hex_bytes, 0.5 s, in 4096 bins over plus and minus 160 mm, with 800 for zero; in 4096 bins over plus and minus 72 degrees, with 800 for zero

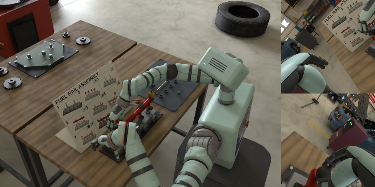R -84 1002 907, 1 100 -2, -76 -1 -65, 23, tips 13 21 104, 20 57 105, 5 57 105. L -103 897 684, 0 100 0, 87 0 -49, 81, tips 13 10 103, 18 -89 104, 3 -89 105. Base. Camera 1170, 2 66 75, 100 -3 0

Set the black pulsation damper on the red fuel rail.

802802838800800800E52800800800800800800800800800800800800800800800000800800800800800800800800800800800800
